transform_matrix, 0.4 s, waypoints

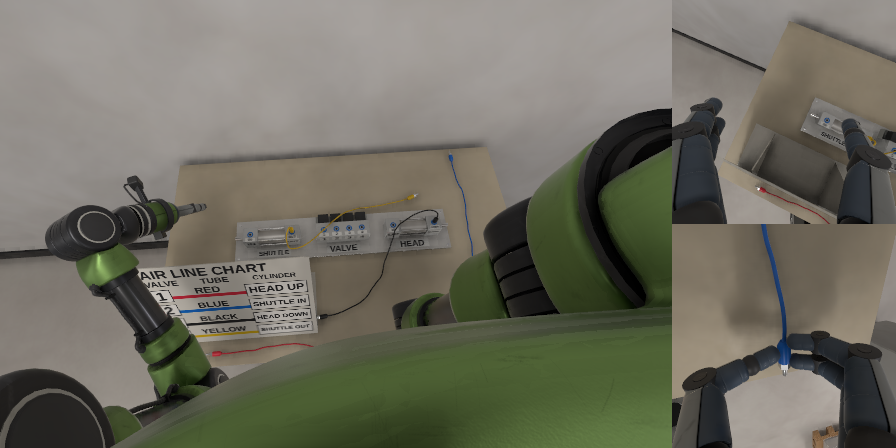R 37 -496 884, -2 -20 -98, -26 -94 20, 7, tips 0 -12 128, 12 11 131, -12 12 130. L 490 246 1174, 47 13 -87, 9 -99 -10, 126, tips 0 75 145, 12 -74 147, -12 -74 147. Base. Head -19 67. Camera 87 -20 1822, 38 -13 -92, -32 -95 0
right matrix: 0.966 -0.259 -0.019 0.037 -0.257 -0.945 -0.203 -0.496 0.034 0.201 -0.979 0.884; gripper: 0.007; thumb: 0.000 -0.012 0.128; index: 0.012 0.011 0.131; middle: -0.012 0.012 0.130
left matrix: 0.877 0.094 0.470 0.490 0.037 -0.991 0.130 0.246 0.478 -0.096 -0.873 1.174; gripper: 0.126; thumb: 0.000 0.075 0.145; index: 0.012 -0.074 0.147; middle: -0.012 -0.074 0.147
base: 0.000 0.000 0.000
head: -0.329 1.162

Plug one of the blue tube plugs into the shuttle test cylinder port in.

right matrix: 0.912 -0.343 0.224 0.141 -0.193 -0.843 -0.503 -0.531 0.361 0.415 -0.835 1.023; gripper: 0.000; thumb: 0.000 -0.007 0.126; index: 0.012 0.006 0.128; middle: -0.012 0.007 0.128
left matrix: 0.878 0.094 0.470 0.490 0.037 -0.991 0.129 0.247 0.478 -0.096 -0.873 1.174
